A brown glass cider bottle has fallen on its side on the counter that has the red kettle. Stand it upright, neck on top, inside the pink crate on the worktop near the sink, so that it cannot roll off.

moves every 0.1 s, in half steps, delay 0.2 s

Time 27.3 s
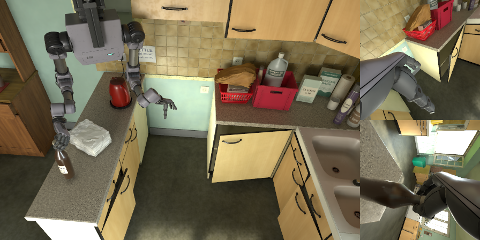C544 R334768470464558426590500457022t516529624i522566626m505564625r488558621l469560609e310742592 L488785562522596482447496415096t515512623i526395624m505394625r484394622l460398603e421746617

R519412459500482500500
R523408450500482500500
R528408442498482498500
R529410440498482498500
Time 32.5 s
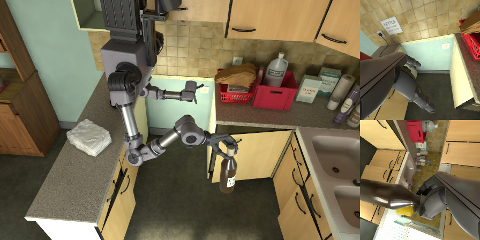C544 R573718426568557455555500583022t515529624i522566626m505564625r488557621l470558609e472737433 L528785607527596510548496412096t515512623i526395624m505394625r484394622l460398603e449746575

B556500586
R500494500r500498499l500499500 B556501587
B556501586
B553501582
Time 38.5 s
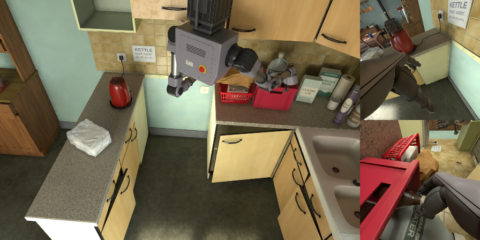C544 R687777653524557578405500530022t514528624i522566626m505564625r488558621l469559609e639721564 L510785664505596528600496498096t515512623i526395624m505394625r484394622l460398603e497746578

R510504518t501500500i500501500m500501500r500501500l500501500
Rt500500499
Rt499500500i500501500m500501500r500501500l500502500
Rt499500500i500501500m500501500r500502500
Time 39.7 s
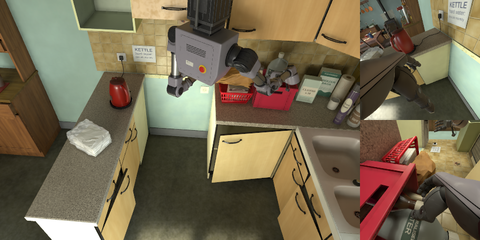C544 R686771646525558578405500530053t515513624i524581626m505580625r487577621l465579610e635730552 L510785664505596528600496498096t515512623i526395624m505394625r484394622l460398603e497746578

R481462435
R483466444
R486472456
R490478467
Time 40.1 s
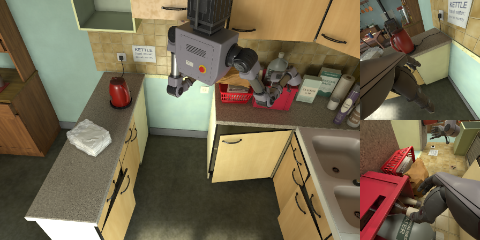C544 R681762632525558578405501530060t515509624i524584626m505584625r486584621l464585610e634735534 L510785664505596528600496498096t515512623i526395624m505394625r484394622l460398603e497746578

R496488482
hold
hold
hold
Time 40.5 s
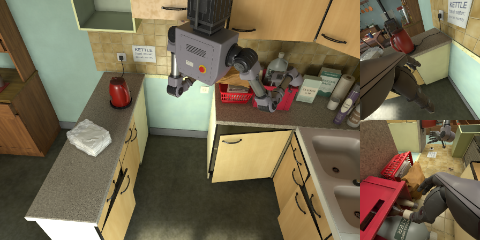C544 R679759626525558578405500530060t515509624i524584626m505584625r486584621l464585610e634735528 L510785664505596528600496498096t515512623i526395624m505394625r484394622l460398603e497746578

hold
hold
R500500500
hold
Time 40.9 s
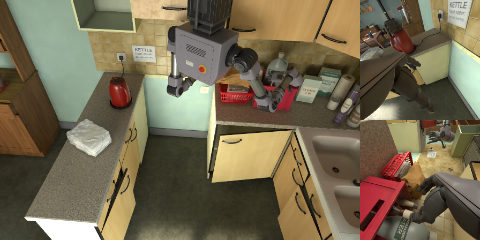C544 R679759627525557578405500530060t515509624i524584626m505584625r486584621l464585610e634735528 L510785664505596528600496498096t515512623i526395624m505394625r484394622l460398603e497746578

hold
hold
hold
hold
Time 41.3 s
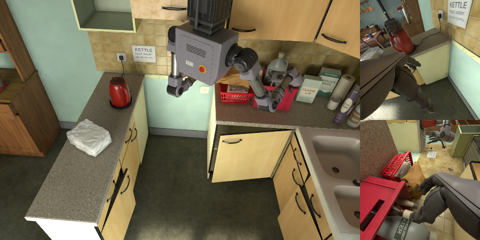C544 R679759627525557578405500530060t515509624i524584626m505584625r486584621l464585610e634735528 L510785664505596528600496498096t515512623i526395624m505394625r484394622l460398603e497746578

done
